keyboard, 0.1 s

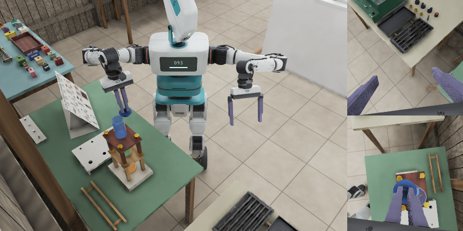R -248 878 906, 11 98 -18, -89 1 -46, 12. L 320 983 913, 7 87 -50, -99 0 -14, 128. Base. Camera 2112, -2 72 70, 100 3 0

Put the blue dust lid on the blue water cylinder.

R> a12 f9 x12
